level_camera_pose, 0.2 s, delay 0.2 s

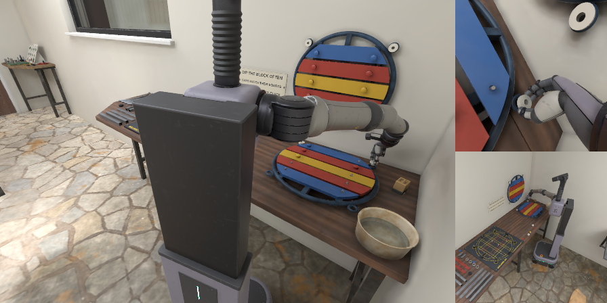R 651 545 828, -8 98 -18, 40 19 90, 22, tips 13 22 104, 20 57 105, 4 57 105, -8 36 46. Base. Camera 594, 0 51 86, 100 0 0
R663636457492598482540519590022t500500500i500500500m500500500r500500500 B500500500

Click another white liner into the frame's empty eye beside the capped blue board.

R663638458493598483540519590008t501518495i499491497m501492497
